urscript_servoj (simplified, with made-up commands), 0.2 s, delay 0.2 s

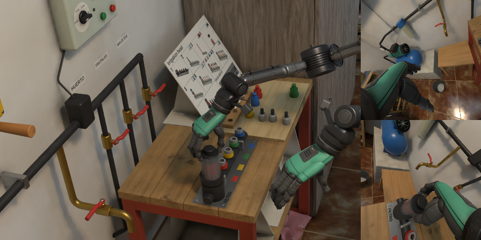R joints 62 25 -53 76 47 -64 13, 639 -83 927, 2 1 -100, 90 43 2, 51, tips 15 14 124, 24 81 125, 6 80 125, -9 40 61, -21 40 55. L joints 54 86 -36 132 67 -81 55, 428 305 1075, -1 0 -100, -99 -17 0, 96, tips 15 12 123, 21 -106 124, 4 -106 125, -13 -107 122, -28 -104 102. Torso joints 284. Base. Camera 594 1346 1970, 7 -84 -54, -99 -1 -11
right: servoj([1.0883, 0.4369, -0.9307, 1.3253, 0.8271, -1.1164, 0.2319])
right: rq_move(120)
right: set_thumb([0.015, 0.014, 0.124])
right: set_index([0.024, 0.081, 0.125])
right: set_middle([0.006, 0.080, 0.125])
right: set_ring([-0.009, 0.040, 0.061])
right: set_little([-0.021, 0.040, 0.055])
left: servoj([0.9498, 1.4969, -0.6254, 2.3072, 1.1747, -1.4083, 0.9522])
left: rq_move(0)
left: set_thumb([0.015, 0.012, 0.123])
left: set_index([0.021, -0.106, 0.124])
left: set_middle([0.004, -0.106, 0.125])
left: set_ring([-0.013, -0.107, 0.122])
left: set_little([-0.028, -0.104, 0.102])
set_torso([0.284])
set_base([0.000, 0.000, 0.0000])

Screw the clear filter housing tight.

right: servoj([1.0983, 0.2239, -0.9566, 1.2588, 0.2835, -1.5421, 1.1840])
right: rq_move(159)
right: set_thumb([0.016, 0.029, 0.122])
right: set_index([0.022, 0.070, 0.124])
right: set_middle([0.006, 0.071, 0.124])
right: set_ring([-0.009, 0.041, 0.058])
right: set_little([-0.021, 0.041, 0.052])
left: servoj([0.9491, 1.4974, -0.6259, 2.3060, 1.1744, -1.4064, 0.9512])
set_base([0.000, 0.000, -0.0001])
